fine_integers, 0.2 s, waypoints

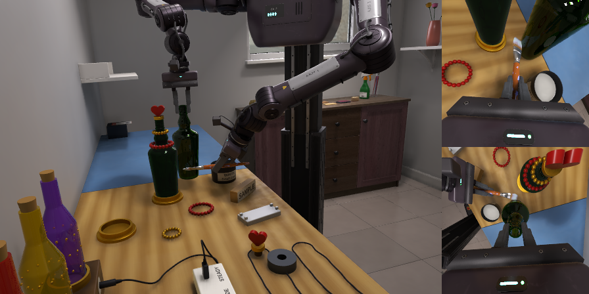R 330 -289 267, 0 0 -100, 52 -85 0, 26. L 343 -167 84, 1 -63 -78, -94 -27 21, 10. Base. Camera 1203 327 429, -84 -47 -27, -47 88 -6
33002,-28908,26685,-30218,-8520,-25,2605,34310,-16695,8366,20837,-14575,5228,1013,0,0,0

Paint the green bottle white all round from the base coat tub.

32969,-28855,26782,-30255,-8479,-102,0,34186,-16754,6385,20851,-14582,5237,0,-9,-44,1
